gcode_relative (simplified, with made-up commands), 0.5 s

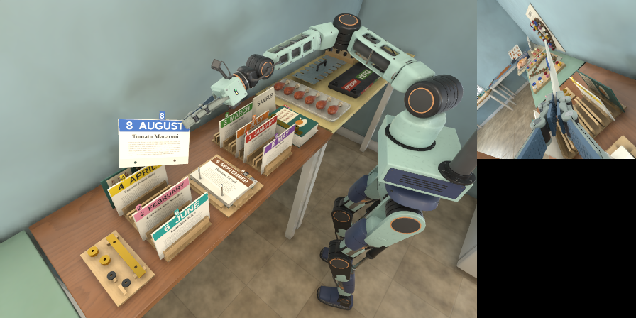R 666 292 271, 48 81 -32, 72 -58 -39, 3. Base. Camera 317 851 744, 24 -68 -69, -94 -35 2

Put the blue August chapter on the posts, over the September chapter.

G91 G1 X-49.3 Y-15.9 Z-10.5 A13.7 B7.3 C-9.7 S0.0
